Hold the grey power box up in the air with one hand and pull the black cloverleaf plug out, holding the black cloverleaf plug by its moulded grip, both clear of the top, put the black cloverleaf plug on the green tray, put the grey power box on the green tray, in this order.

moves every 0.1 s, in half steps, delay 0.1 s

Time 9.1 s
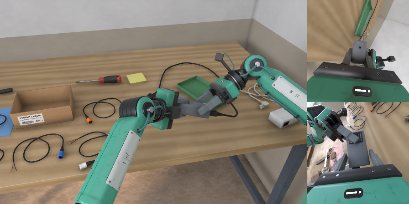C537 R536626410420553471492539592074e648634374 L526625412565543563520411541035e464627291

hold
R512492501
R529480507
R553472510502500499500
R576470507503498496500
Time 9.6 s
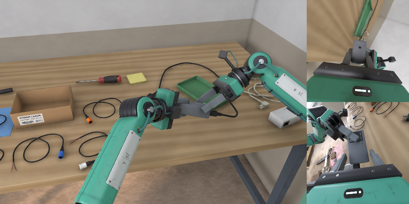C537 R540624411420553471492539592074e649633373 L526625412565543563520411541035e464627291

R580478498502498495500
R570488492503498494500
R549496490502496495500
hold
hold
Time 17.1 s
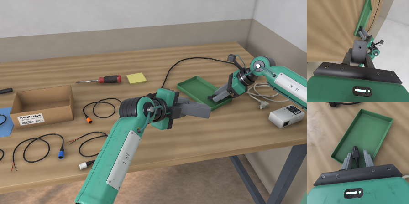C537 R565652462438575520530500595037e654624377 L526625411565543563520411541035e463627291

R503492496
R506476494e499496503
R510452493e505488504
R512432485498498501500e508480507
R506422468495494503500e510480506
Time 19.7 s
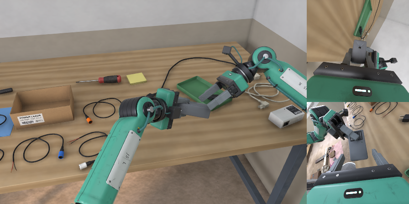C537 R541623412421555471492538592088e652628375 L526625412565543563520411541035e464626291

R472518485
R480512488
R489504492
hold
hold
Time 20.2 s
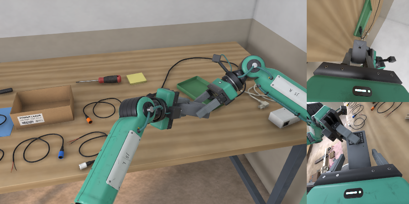C537 R534627409421554471492538592088e649630376 L526625412565543563520411541035e464626291

hold
R501498497502500499460
R501498497502500499460
R501498497501500502460
R500496496501500502460
R500496496500500500490
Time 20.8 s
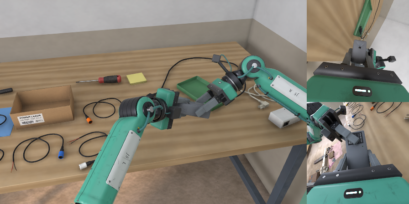C537 R534628409421555472492537593060e649630376 L526625411565543563520411541035e463626291

R500496496500500500490
R500498496500498500490
hold
hold
hold
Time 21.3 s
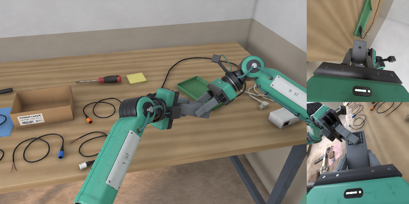C537 R534628409421555471492537592060e649630376 L526625411565543563520411541035e463626291

hold
L499496498500500500525
hold
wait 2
L494494489
L482486478e489506488
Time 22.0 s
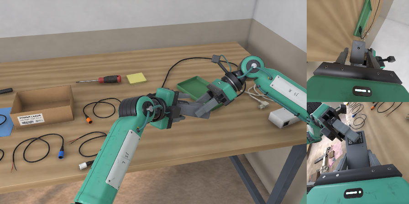C537 R534628409422555471492537592060e649630376 L526625412565543563520411541060e463626291

R501494497 L468476465
L457470453
R502498508502504499500 L451464447
R507502526503512496500 L449464446
R511506546506520494500 L453466450
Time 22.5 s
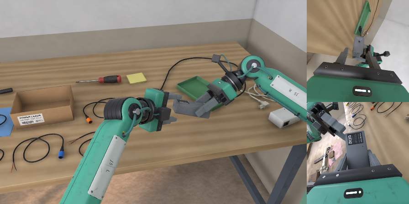C537 R534628410422555472493537593060e649630376 L517619402565543563520411541060e455627284

R515508562509526491500e503492505 L462472459
R516508573508528489500 L477480474
R518510577510530488500 L491490487
R519510578511532490500
R519510578511532490500
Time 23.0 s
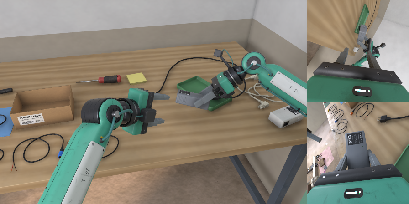C537 R538631427423564494518530594060e651626378 L509613394565543563520411541060e448626278

R519508578511532487500
R521508577511532487500
R521510577510532488500
R521508577510532488500
R522508576511532487500
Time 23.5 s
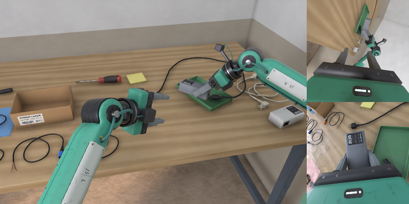C537 R543634449433571521547519586060e651621382 L509613394565543563520411541060e448626278

R523508578512532489500e481494519 L498498496
R522510576512532489500e475500520
R520512573510530488500
R519518562508526489500 L501498497
R515526546507520492500
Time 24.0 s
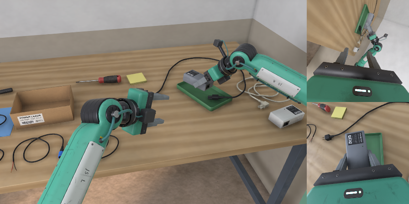C537 R550639472453575546573504568060e645618389 L508613394565543563520411541060e448626277

R509524525504512495500
R504512507
R502498499502502499500
hold
hold
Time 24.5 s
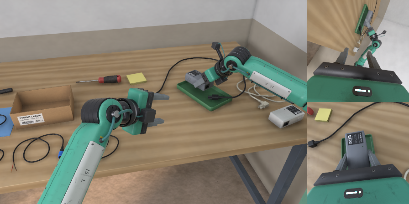C537 R552643477459575552578500562060e643620389 L509613394565543563520411541060e448626278

R499510498
R498526501502502499500
R499530498
R499524498
R501516497
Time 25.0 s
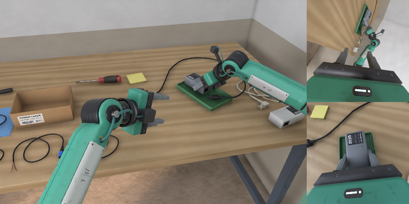C537 R551648477461576552579499561060e643622388 L509613394565543563520411541060e448626278

R501512497
R501506497
hold
hold
R500502496501502502511
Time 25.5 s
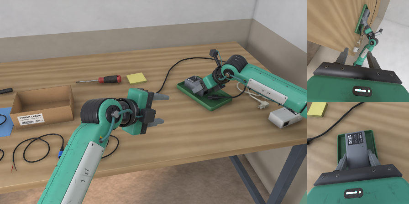C537 R551651478461575553579498561060e642623388 L508613394565543563520411541060e448626278

hold
R501502497
hold
R503490496
R503472494
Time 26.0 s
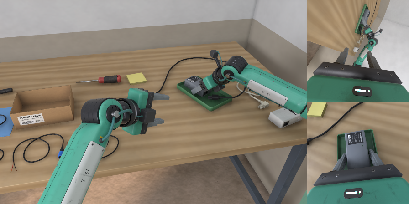C537 R551652477461575553579498561071e642624387 L509613394565543563520411541060e448626278

R506450490
R510432485
R514418479
R519404472e521460509
R522400465e523462506
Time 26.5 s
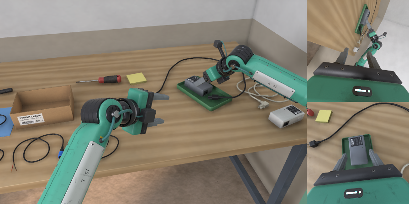C537 R553638475461575554579498561071e646617389 L509613394565543563520411541060e448626278

R528402463e523466501
R527414465
R521428471
R514450479
hold
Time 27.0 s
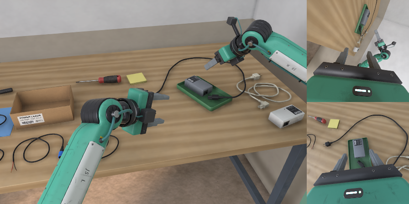C537 R559615466460575554579498561071e652609389 L509613394565543563520411541060e448626277

hold
hold
hold
R500496496
hold
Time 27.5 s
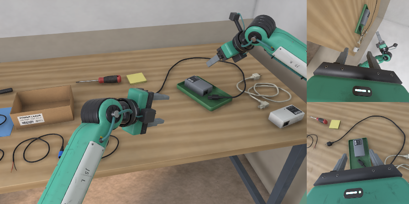C537 R560613466461575553579498561071e653608389 L509613394565543563520411541060e448626277

hold
hold
hold
hold
hold
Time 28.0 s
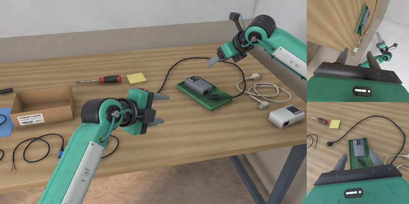C537 R560612465461575553579498561071e653608389 L509613394565543563520411541060e448626277

done
